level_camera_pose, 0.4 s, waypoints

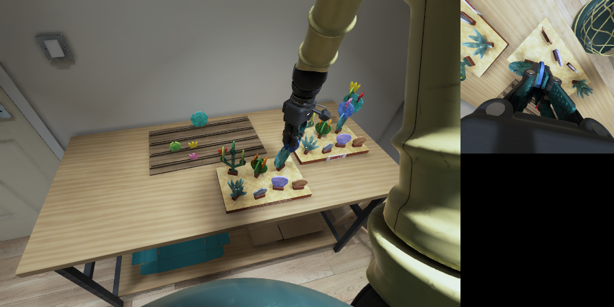R 203 494 551, 0 100 1, -72 0 -69, 4. Base. Camera 701, 0 71 70, 100 0 0
R551624388500600501428500431004 B500500500

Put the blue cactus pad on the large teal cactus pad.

R547625391500600501428501431000
